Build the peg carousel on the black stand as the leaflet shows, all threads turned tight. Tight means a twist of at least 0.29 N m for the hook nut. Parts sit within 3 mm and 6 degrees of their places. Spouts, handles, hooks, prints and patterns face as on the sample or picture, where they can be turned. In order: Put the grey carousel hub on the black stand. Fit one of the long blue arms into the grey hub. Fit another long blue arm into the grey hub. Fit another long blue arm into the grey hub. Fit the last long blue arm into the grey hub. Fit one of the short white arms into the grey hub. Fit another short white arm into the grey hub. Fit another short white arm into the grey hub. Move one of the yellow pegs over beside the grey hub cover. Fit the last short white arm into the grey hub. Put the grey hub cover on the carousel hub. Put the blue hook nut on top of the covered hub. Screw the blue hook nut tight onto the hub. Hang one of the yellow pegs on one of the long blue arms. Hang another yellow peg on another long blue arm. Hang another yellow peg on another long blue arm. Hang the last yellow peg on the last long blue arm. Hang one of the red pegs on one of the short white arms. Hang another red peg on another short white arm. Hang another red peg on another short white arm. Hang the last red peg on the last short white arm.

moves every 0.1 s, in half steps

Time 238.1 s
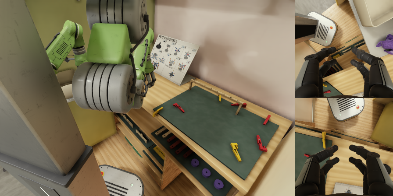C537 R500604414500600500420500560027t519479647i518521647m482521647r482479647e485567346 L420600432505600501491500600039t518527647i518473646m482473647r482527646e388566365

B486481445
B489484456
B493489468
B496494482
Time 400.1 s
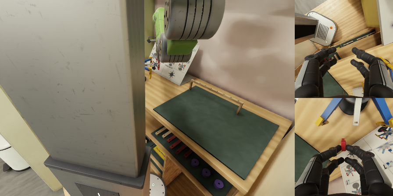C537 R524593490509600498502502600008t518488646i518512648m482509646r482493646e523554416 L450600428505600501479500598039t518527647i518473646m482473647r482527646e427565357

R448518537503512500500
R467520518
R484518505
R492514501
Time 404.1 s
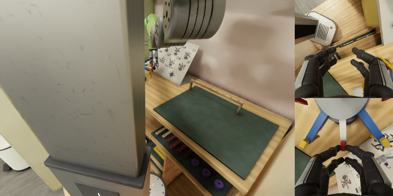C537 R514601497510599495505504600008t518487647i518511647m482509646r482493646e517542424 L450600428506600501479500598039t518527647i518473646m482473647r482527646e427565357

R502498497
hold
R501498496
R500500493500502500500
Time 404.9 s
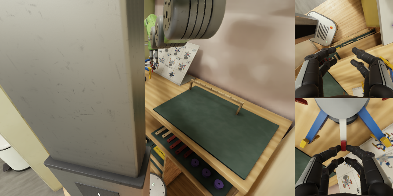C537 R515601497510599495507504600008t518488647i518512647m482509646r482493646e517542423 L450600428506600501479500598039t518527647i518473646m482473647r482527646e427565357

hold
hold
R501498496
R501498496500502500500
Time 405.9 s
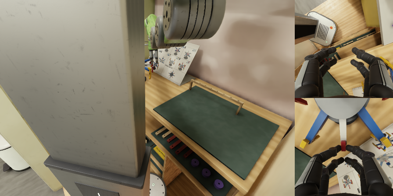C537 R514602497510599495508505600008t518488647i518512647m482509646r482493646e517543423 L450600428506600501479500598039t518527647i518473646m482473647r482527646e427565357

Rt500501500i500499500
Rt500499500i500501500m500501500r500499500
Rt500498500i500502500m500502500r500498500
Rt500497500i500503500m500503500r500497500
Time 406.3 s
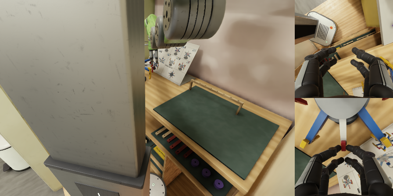C537 R514602497510599495508505600011t518486647i518513647m482510646r482493646e517543423 L450600428506600501479500598039t518527647i518473646m482473647r482527646e427565357

Rt500497500i500503500m500504500r500496500
Rt500492500i500508500m500509501r500488501
Rt500488500i500513500m500515501r500483501
R501500496t500486500i500515500m500517501r500481501
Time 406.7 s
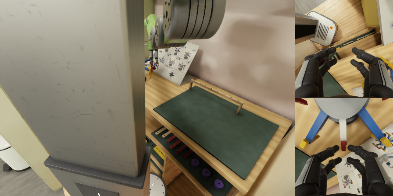C537 R514601497510599495508505600025t518479647i518520647m482518646r482483646e517543423 L450600428506600501479500598039t518527647i518473646m482473647r482527646e427565357

Ri500511499
hold
Rt500499500
hold
hold
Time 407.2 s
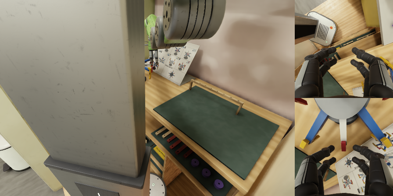C537 R514602497510599495508505600045t518469647i518531646m482530647r482470647e517543423 L450600428506600501479500598039t518527647i518473646m482473647r482527646e427565357

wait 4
R501492496
R501480496
R505466496
R512452497
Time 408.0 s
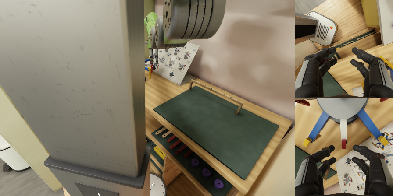C537 R515598497510599495508504600045t518469647i518531646m482530647r482470647e517542423 L450600428506600501479500598039t518527647i518473646m482473647r482527646e427565357

R518444496502500504500
R524440495505500511500
R525446493506500512500
R525456493506500512500
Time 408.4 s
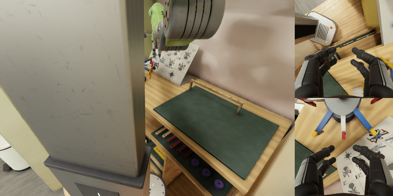C537 R519586496504600498507501600045t518469647i518531646m482530647r482470647e521543423 L450600428506600501479500598039t518527647i518473646m482473647r482527646e427565357

R519470494503500510500
R515478496
R510486497500500500500
R505496496
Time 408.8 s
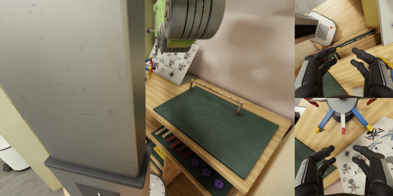C537 R522581496500600500507500600045t518469647i518531646m482530647r482470647e524542423 L450600428505600501479500598039t518527647i518473646m482473647r482527646e427565357

R504502495
hold
hold
hold
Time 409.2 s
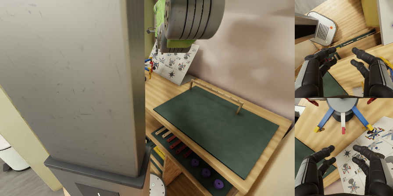C537 R523582496500600500507500600045t518469647i518531646m482530647r482470647e524543423 L450600428506600501479500598039t518527647i518473646m482473647r482527646e427565357

hold
hold
hold
hold
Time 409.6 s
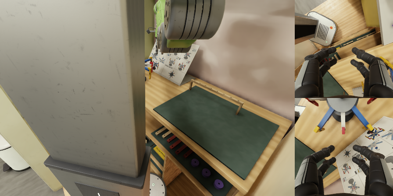C537 R523582496500600500507500600045t518469647i518531646m482530647r482470647e524543423 L450600428506600501479500598039t518527647i518473646m482473647r482527646e427565357

hold
hold
hold
hold
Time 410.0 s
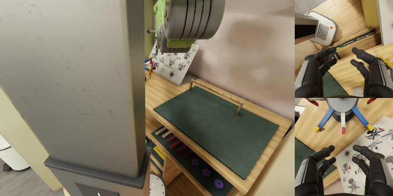C537 R523582496500600500507500600045t518469647i518531646m482530647r482470647e524543423 L450600428506600501479500598039t518527647i518473646m482473647r482527646e427565357

done
